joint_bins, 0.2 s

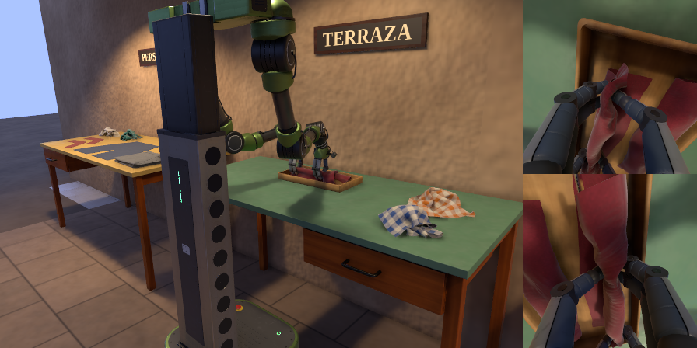R joints -23 21 78 -12 -69 -157, 589 -19 842, -15 0 -99, -99 -2 15, 0, tips 0 -9 144, 12 9 146, -12 7 146. L joints -11 15 85 -11 -71 -159, 586 132 842, -16 -2 -99, 98 15 -16, 0, tips 0 8 145, 12 -8 147, -12 -9 147. Torso joints 660. Base. Camera -856 -1130 1355, 66 70 -26, 72 -70 -4

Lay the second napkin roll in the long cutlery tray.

128 129 125 129 128 128 0 128 128 128 128 128 128 128 128 128 128 128 126 128 129 128 0 128 128 128 128 128 128 128 128 128 128 128 128 128
